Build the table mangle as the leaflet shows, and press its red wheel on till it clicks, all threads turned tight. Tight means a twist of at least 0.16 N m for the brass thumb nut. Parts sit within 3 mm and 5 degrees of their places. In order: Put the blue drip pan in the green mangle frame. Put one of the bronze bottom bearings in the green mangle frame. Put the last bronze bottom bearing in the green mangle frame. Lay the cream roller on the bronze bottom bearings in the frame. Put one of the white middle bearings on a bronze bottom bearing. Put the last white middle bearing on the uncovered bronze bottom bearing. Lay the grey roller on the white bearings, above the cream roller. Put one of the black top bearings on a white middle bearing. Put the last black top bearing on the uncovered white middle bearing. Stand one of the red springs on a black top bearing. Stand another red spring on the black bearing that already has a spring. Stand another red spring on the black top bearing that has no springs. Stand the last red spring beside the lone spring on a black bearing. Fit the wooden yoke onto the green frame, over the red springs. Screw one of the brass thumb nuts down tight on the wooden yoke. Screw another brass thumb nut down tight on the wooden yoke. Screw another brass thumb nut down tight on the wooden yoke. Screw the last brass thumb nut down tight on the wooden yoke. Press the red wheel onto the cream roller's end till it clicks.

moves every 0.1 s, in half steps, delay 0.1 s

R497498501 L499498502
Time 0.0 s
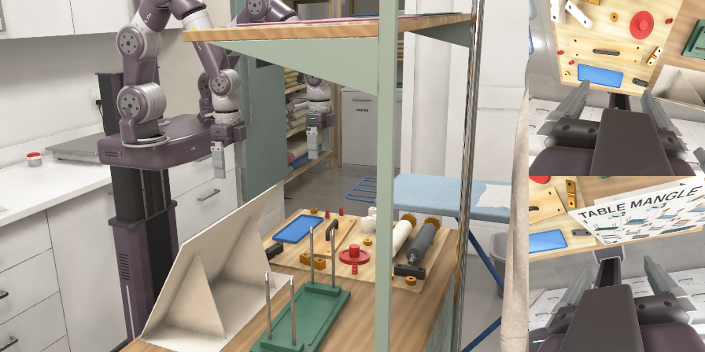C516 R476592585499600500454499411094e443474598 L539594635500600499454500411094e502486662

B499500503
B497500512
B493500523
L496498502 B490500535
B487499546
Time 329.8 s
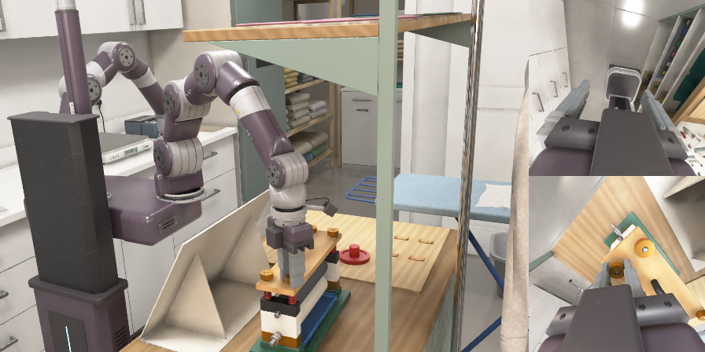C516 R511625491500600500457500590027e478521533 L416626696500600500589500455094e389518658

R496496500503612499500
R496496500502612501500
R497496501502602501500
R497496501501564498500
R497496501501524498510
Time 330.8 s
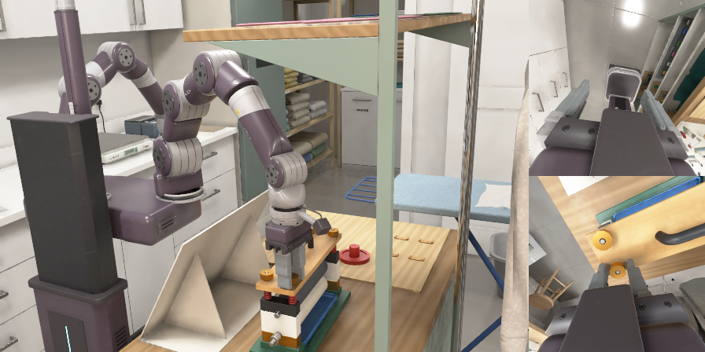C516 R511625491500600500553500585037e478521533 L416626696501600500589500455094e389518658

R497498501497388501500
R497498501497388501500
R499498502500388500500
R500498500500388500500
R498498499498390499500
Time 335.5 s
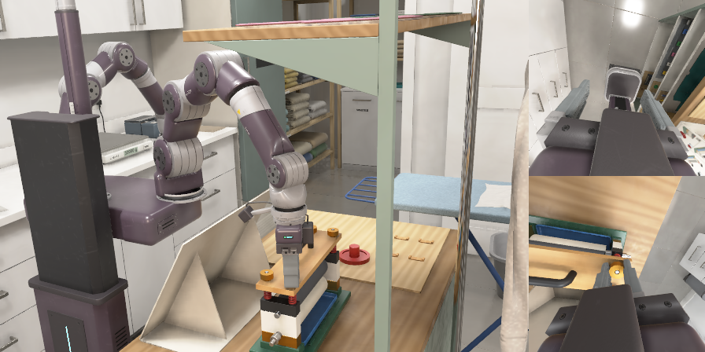C516 R511625491500600499481499402025e478521533 L416626696500600500589500455094e389518658

R497498501504612498500
R497498501504612498500
R497496501502612497500
R497496501502612497500
R497496501502612497500
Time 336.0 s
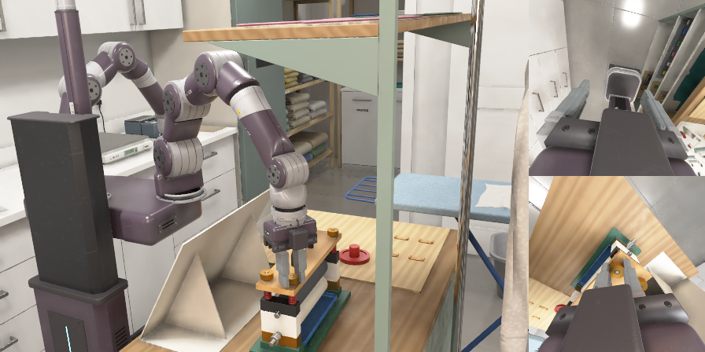C516 R511625491499600499405499467025e478521533 L416626696500600500589500455094e389518658

R497496501502612497500
R497496501501612498500
R497496501501612498500
R497496501501612498500
R497496501502612497500
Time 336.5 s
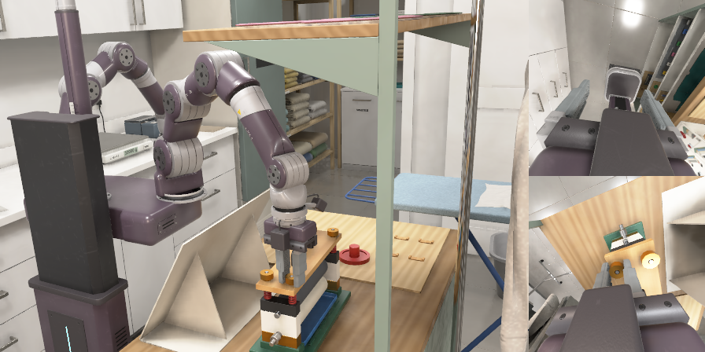C516 R511625491499600499424500565025e478521533 L416626696500600500589500455094e389518658

R497496501502610497500
R497496501501612498500
R497496501501612498500
R497496501503612499500
R497496501503604499500
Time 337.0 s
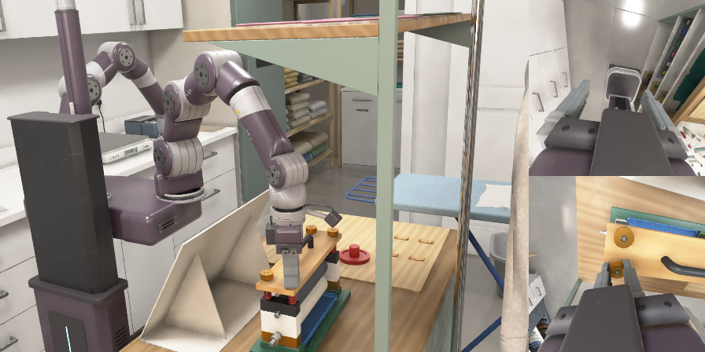C516 R511625491500600499519501598025e478521533 L416626696500600500589500455094e389518658

R497496501501564498500
R497496501501522498512
hold
hold
hold
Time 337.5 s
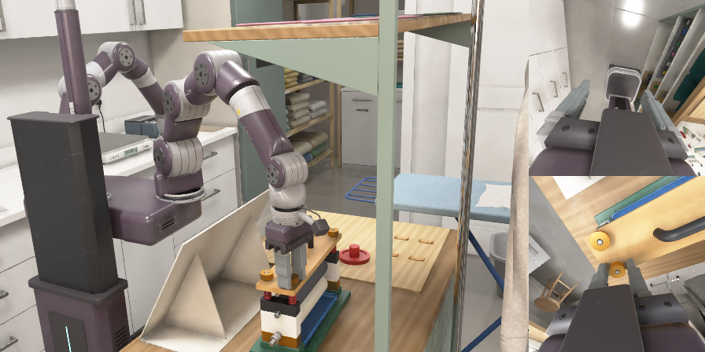C516 R511624491500600500564500577037e478521533 L416626696501600500589500455094e389518658

R497500501500492500500
R497498501500454500500
R497498501500412500500
R497498501498392499500
R499498502497388501500
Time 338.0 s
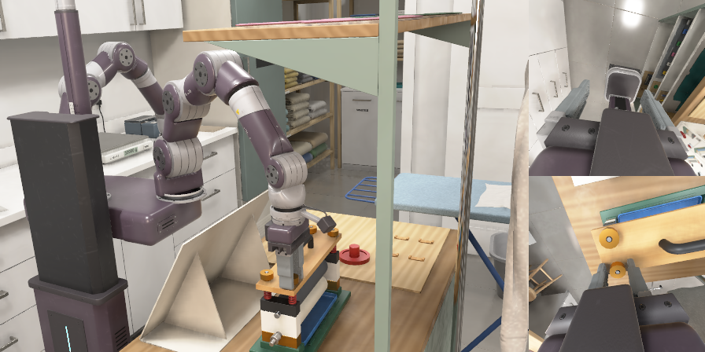C516 R511625491500600500535500594037e478521533 L416626696501600500589500455094e389518658

R499498502497388501500
R500498500500388500500
R498498499500390500500
R497498501498388499500
R497498501498388499500
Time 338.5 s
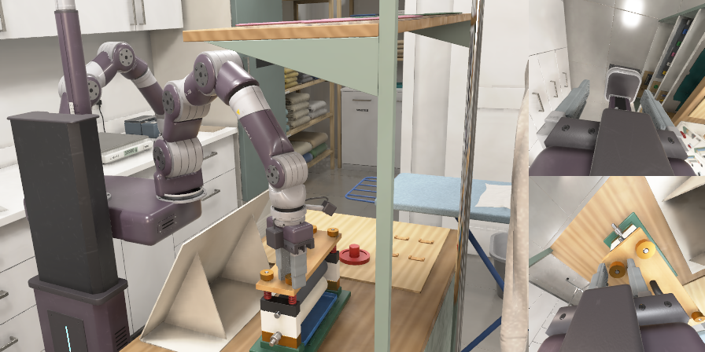C516 R511625491500600500436500577037e478521533 L416626696501600500589500455094e389518658

R497498501499388502500
R497498501499388502500
R499498502498390499500
R499498502498388499500
R497498501497388501500
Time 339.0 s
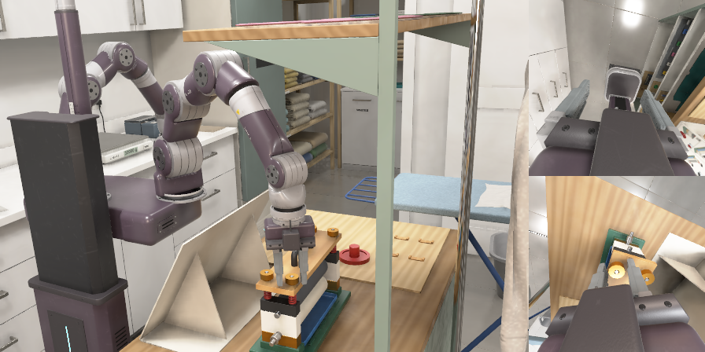C516 R511625491500600500401500484037e478521533 L416626696501600500589500455094e389518658

R497498501499388502500
R497498501500388500500
R498498499498388499500
R497498501497388501500
R499498502497388501500
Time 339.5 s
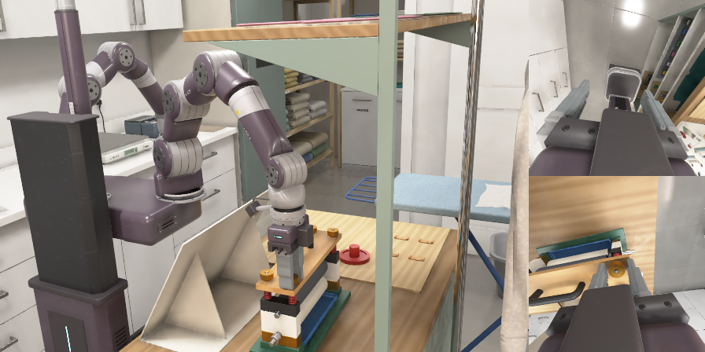C516 R511624491501600500465500406037e478521533 L416626696501600500589500455094e389518658

R499498502498388499500
R497498501500388500500
R497498501499390502500
R498498499497388501500
R500498500498388499500
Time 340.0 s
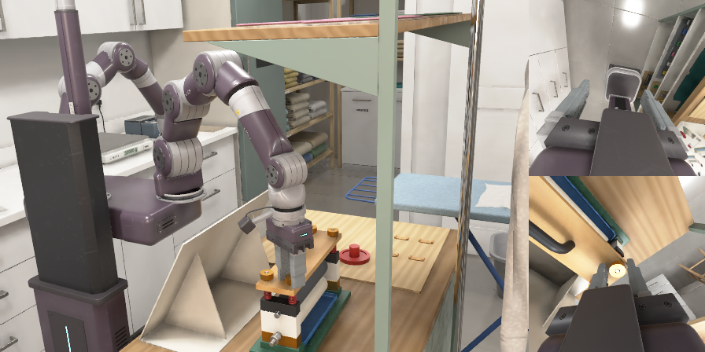C516 R511624491500600500563500423037e478521533 L416626696501600500589500455094e389518658

R497498501498388499500
R497498501498388499500
R497498501498388499500
R499498502497396501500
R499498502497434501500
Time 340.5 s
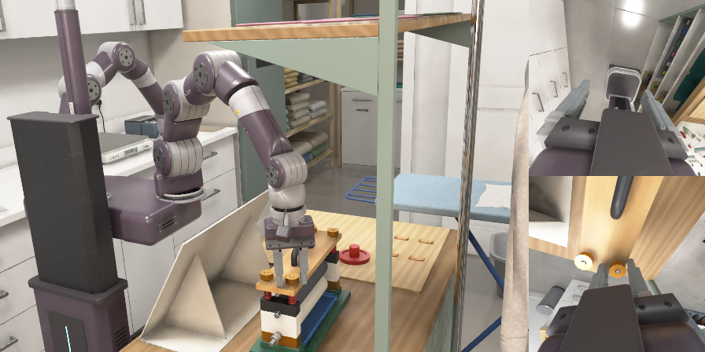C516 R511624491500600500599500516037e478521533 L416626696501600500589500455094e389518658

R497498501500476500500
hold
R498498499500500500463
hold
R499498502
